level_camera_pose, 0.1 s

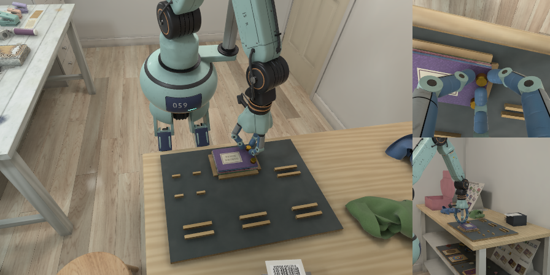R 153 559 508, -1 100 0, 99 1 -12, 20, tips 0 -18 147, 15 9 147, -16 9 146. Base. Camera 615, 3 72 69, 100 -4 0
R538640377499600500599501488020t500500500i500500500m500500500 B500500500

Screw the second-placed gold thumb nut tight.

R538640377499600500593501538021t500499500i499500500
